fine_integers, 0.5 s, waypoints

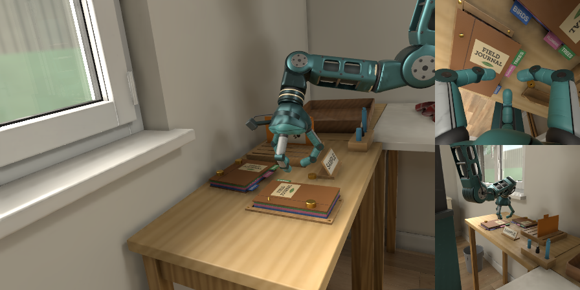R 446 23 64, 0 0 -100, -46 -89 0, 40, tips 0 -31 138, 23 14 137, -23 13 137. Base. Camera 509 811 374, 14 -95 -28, -99 -11 -12
44599,2281,6360,-30477,7464,63,3975,0,-3132,13809,2339,1350,13677,-2269,1310,13664,0,0,0

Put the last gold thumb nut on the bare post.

42654,-253,6629,-28871,12212,42,3703,0,-2637,13680,2151,1242,13562,-2135,1290,13667,-38,1,0
